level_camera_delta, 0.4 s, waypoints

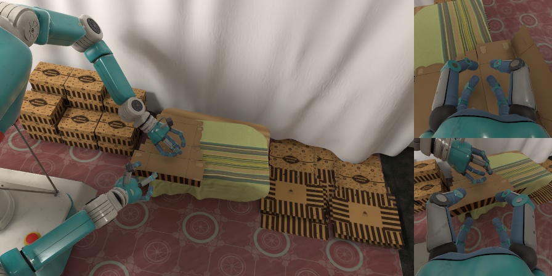R -123 962 604, 43 45 78, 46 64 -62, 69, tips 0 -46 123, 36 0 122, 0 36 122, -36 0 122. L -25 1016 760, 75 60 -27, 16 -56 -82, 31, tips 0 25 121, 20 0 120, 0 -20 120, -19 0 121. Camera 1263, 6 78 63, 100 -7 0

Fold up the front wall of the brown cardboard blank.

R510515515504499498511t500499500i510500501m500510501r490500501 L468524478499520502511t500503502i507500503m500492503r492500503
